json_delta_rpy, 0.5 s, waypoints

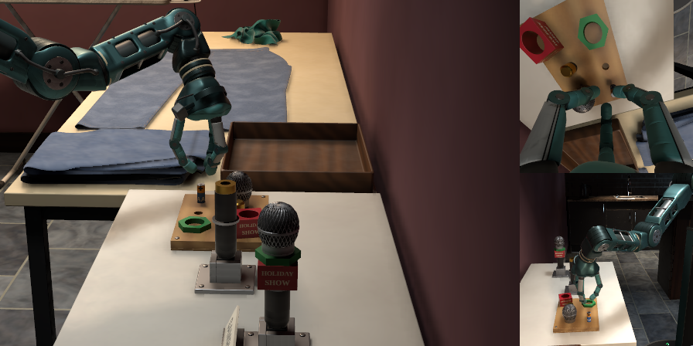R 616 102 101, 0 -1 -100, -29 96 -1, 24, tips 0 -20 152, 17 10 152, -18 10 152. Base. Camera 157 -1304 605, 35 87 -33, 93 -37 1

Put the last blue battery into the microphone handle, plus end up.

{"arm": {"position": {"x": 4.4, "y": 26.5, "z": -21.6}, "rotation": {"roll": 0.4, "pitch": -0.2, "yaw": -3.0}, "grip": 0.17, "thumb": {"thumb_x": 0.0, "thumb_y": -0.1, "thumb_z": 0.0}, "index": {"index_x": 1.0, "index_y": 0.0, "index_z": 0.0}, "middle": {"middle_x": 0.6, "middle_y": -0.7, "middle_z": 0.0}}}
